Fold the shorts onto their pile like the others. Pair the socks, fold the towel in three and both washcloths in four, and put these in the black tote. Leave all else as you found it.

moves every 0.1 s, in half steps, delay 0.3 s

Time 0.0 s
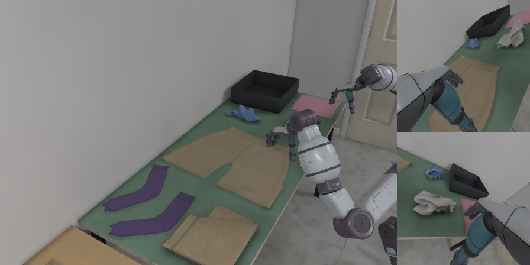C531 R696729688500600500450499586119t521486652i530630654m506630655e796717727 L589731586500600500550500413119t521514652i530370654m506370654e640753492

hold
E491499
E467497
E433494
E398491
E374489
E364488
E371489
E394491
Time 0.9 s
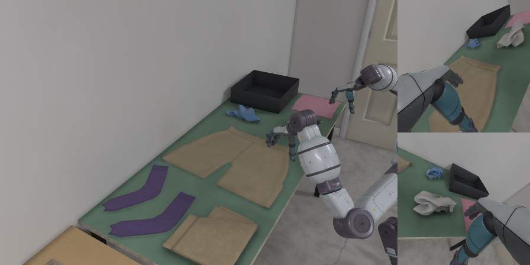C531 R695729688500600500450499586119t521486652i530630654m506630655e796717727 L589731586500600500550500413119t521514652i530370654m506370654e640753492

E430494
hold
hold
hold
hold
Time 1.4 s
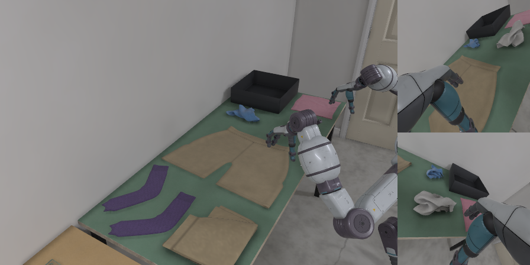C531 R695729688500600500450499586119t521486652i530630654m506630655e796717727 L589731586500600500550500413119t521514652i530370654m506370654e640753492

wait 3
R500496500 L500496500
R500488500e499492497 L500488500e499494504
R501476498e502482494 L501478498e499486504
R501466498e503472492 L501468498e501474503
R501462498e504466491 L501460498e499466502
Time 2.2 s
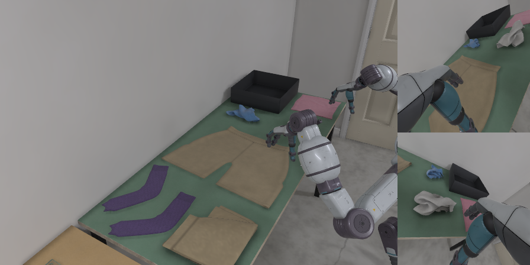C531 R695728688500600500450499586119t521486652i530630654m506630655e796717727 L589731586500600500550500413119t521514652i530370654m506370654e640753492

R500454500e504460491 L500452500e499458502
R500446500e502456490 L500446500e496452502
R501442498502500501500e500456490 L500442500e496450502
R501444498e500456490 L500444500502500501500e496452502
R500454500e503460492 L500452500e500456500
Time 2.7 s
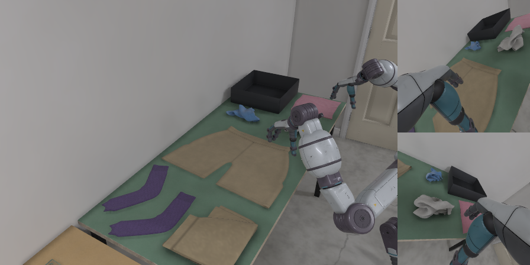C531 R696719688499600500450499586119t521486652i530630654m506630655e796710726 L589722586500600500550500413119t521514652i530370654m506370654e640746493

R501456503e503462492 L500456500e500458500
R499458502e503462492 L500458500e499458502
R500454500e502460494 L500456500e499456502
R500458500e502462494 L500458500e499458502
R500458500e502462494 L500458500e499458502
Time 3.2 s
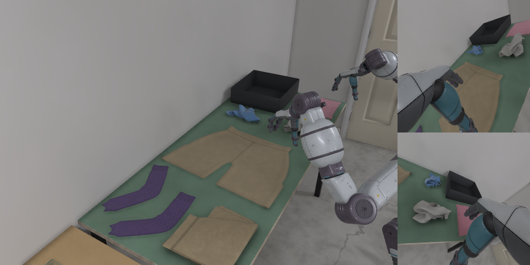C531 R696706688499600501450499586119t521486652i530630654m506630655e797699723 L589709586500600500550501413119t521514652i530370654m506370654e639734493

R500456500e502460494 L500456500e499458502
R500456500e502458494 L500454500e499456502
R500454500e502458494 L500452500e498454503
R500456500e502460494 L500456500e499456502
R500452500e500458493 L500454500e499456502
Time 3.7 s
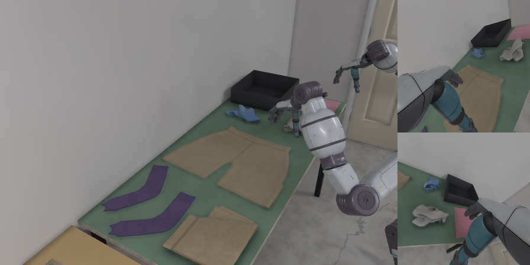C531 R696695688499600501450498586119t521486652i530630654m506630655e797689722 L589698586500600500550501413119t521514652i530370654m506370654e639723494

R500452500e500458493 L500452500e498456503
R500454500e502458494 L500452500e498456503
R500458500e502462494 L500458500e499460502
R500460500e502466494 L500462500e500462500
R500462500e503468492 L500462500e502464501
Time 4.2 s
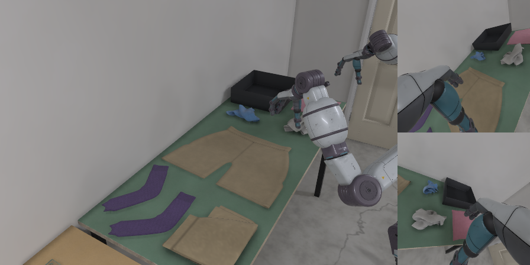C531 R696683688499600501450499586119t521486652i530630654m506630655e797679720 L589686586500600501550501413119t521514652i530370654m506370654e638712494

R500454500e501462491 L500454500e501456503
R500450500e502458490 L500450500e500452500
R501452498e501460488 L500452500e500452500
R501456498e502466487 L500456500e502458501
R500456500e503466485 L500454500e502456501
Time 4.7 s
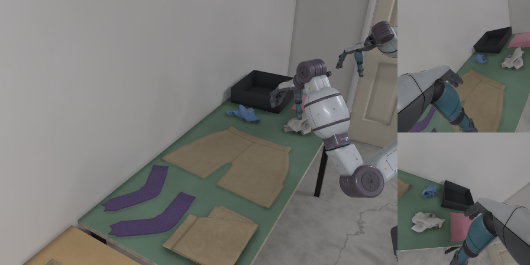C531 R696673688499600501450498586119t521486652i530630654m506630655e798669718 L589676586500600501550501413119t521514652i530370654m506370654e638702495

R499458502e504466483 L500456500e503456499
R500468500e507470483 L500466500e507460497
R500478500e509476484 L500476500e508468498
R499488502498500499500e508488488 L500486500e506480499
R501500503e502500494 L499498502498500499500e501492503
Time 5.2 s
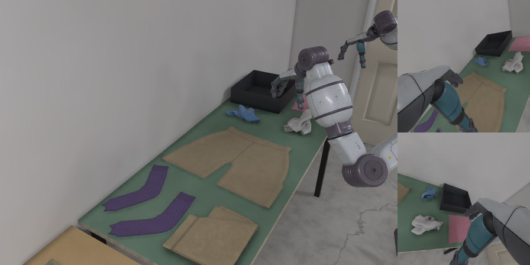C531 R696661688499600501450498586119t521486652i530630654m506630655e798660715 L589664586500600501550501413119t521514652i530370654m506370654e639690495

R499504502
R499500502
hold
hold
hold
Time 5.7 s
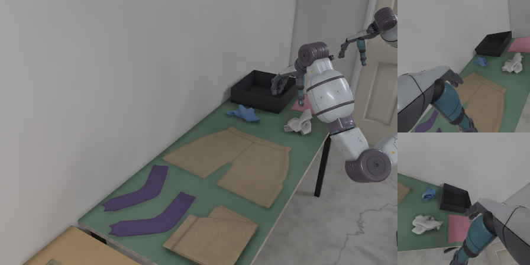C531 R696659688500600500450500586119t521486652i530630654m506630655e800658712 L589661586500600499550499413119t521514652i530370654m506370654e640686495

hold
B501502501
B502505503
B503509505
B505512507
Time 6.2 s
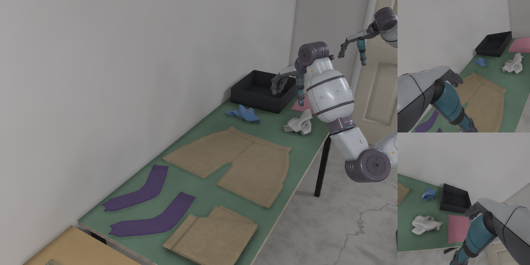C531 R696659688500600500450499586119t521486652i530630654m506630655e800658712 L589661586500600500550500413119t521514652i530370654m506370654e640686495

B506515509
B507518511
B508520512
B509523513
B510526515
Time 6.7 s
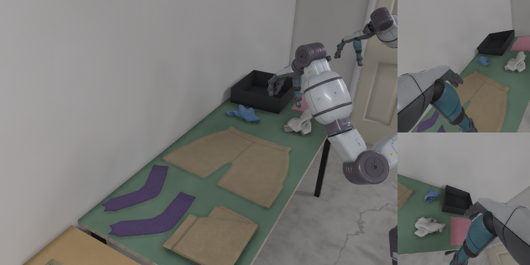C531 R688659686499600500448499585119t521486652i530630654m506630655e792658712 L584661581500600500552500414119t521514652i530370654m506370654e636686491

B511529517
B512531519
B513533520
B514535521
L500500500 B514537521
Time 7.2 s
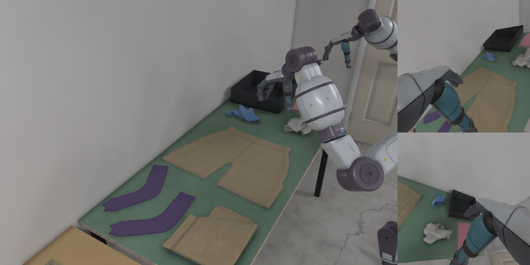C531 R670659679499600500444499583119t521486652i530630654m506630655e772658709 L570661569500600500556500417119t521514652i530370654m506370654e627686481

B515539522
B515540524
B516541525
B516542525
B516543525
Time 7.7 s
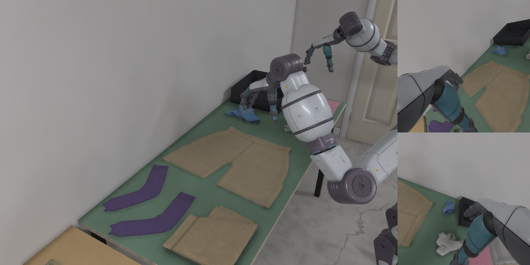C531 R643659666499600500438500579119t521486652i530630654m506630655e742658704 L551661550500600500562500421119t521514652i530370654m506370654e614686466

B516543525
B516544526
B517544526
B517543526
B516542525
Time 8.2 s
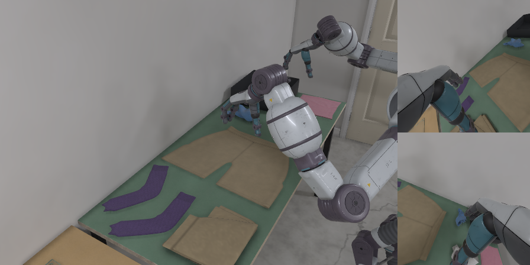C531 R612659649500600500431500573119t521486652i530630654m506630655e707658695 L531661525500600500568500427119t521514652i530370654m506370654e601686447

B516542524
B516541524
B515540523
B514538523
B514536521
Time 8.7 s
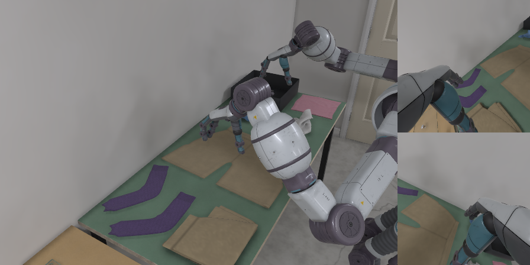C531 R582659628500600500425500566119t521486652i530630654m506630655e673658683 L512661497500600500575500433119t521514652i530370654m506370654e589686426

B513534521
B513533519
B512531518
B511528516
B510525515
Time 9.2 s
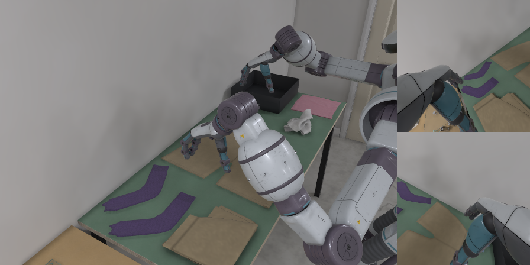C531 R557659608500600500420499560119t521486652i530630654m506630655e644658670 L498661472500600500580500439119t521514652i530370654m506370654e580686408

B509522513
B508520512
B506517510
B505514508
B504510506
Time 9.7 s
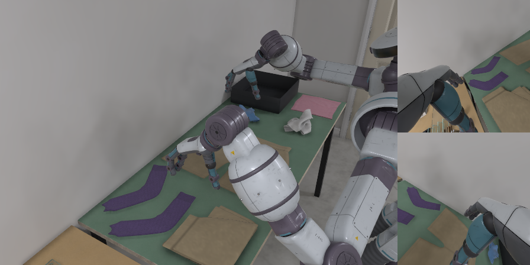C531 R540659592500600500417499556119t521486652i530630654m506630655e623658659 L489661453500600500583500444119t521514652i530370654m506370654e574686394

B503507505
B502504503
hold
hold
hold
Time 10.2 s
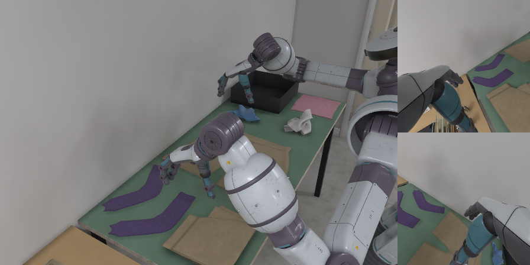C531 R532659584500600500416499554119t521486652i530630654m506630655e614658653 L485661444500600500584500446119t521514652i530370654m506370654e572686387

hold
hold
E501501
E516508
E544523
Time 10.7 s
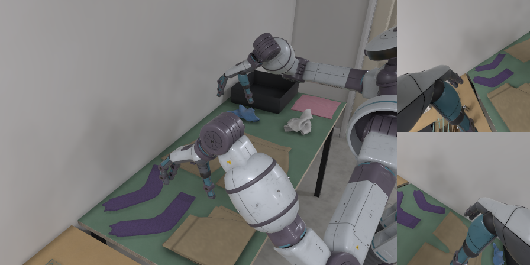C531 R532659584499600500415499553119t521486652i530630654m506630655e613658653 L485661444500600500584500446119t521514652i530370654m506370654e572686386

E577539
E600550
E602551
E582541
hold
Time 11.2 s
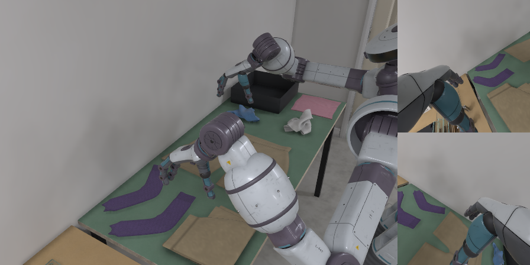C531 R532659584499600500415499553119t521486652i530630654m506630655e613658653 L485661444500600500584500446119t521514652i530370654m506370654e572686386

hold
hold
hold
hold
hold
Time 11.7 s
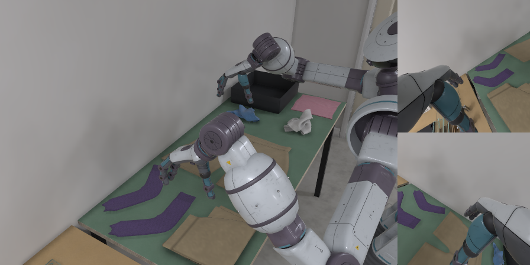C531 R532659584499600500415499553119t521486652i530630654m506630655e613658653 L485661444500600500584500446119t521514652i530370654m506370654e572686386

hold
R502506508t500503501i500497501m500497500e510494510 L501504516t500497501i500503501m500503500
R501512520t500506501i500494501m500493500e521488521 L501508534t500494501i500506501m500507500
R505518534500502500500t500509501i500491501m500490500e535480533 L502512556t500491501i500509501m500510500
R504524544t500511501i500490500m500489500e545474540 L501514574500502500500t500489500i500510500m500511500
R506530552t500511500i500490500m500489500e556464548 L501520588t500489500i500510500m500511500
R506534556498502500500t500511500i500490500m500489500e562456550 L500524594t500489500i500510500m500511500
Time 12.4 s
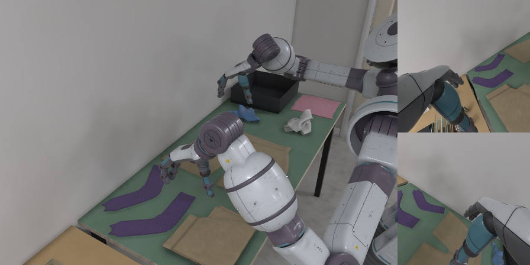C531 R532660586500600500415499553114t521491653i530625655m506626654e615657655 L485662448500600500584500446114t522509653i530375655m506374654e572685386

R506534556t500510500i500489500m500489500e566450549 L500526596502502500500t500489500i500511500m500511500
R506536556500502502500t500510500i500489500m500489500e561470540 L498528598t500489500i500511500m500511500
R506534554500502502500t500511500i500489500m500489500e551496532 L496528596502502502500t500489500i500511500m500511500
R506538552t500510500i500490500m500490500 L497530592502502502500t500490500i500510500m500510500
R504530542498502500500t500508500i500496500m500495500 L497522574t500492500i500505500m500503500
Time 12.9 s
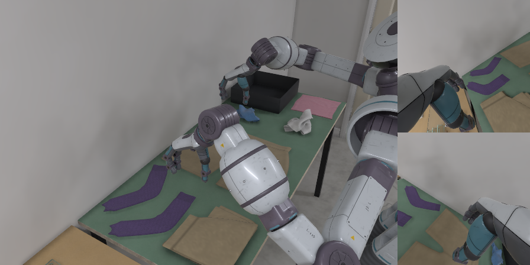C531 R534668599500600500416500555081t522507653i530608655m506608654e629647666 L485668470501600499584499445080t522492653i530392655m506392654e568678386

R503520528t500502500i500496500m500496500 L498514552t500502500i500501500m500501500
R501512518t500502500 L499510534t500501500i500502500m500502500e494458500
R501514516i500497500 L499512530t500501500i500501500m500501500e488484510
R501512518t500508499i500494499m500496499 L497510530t501486499i500509499m500504499e481520517
R501518524500502500500t500500499i500500499m500499500 L494516540502502500500t500498500i500501500m500501500e464562541
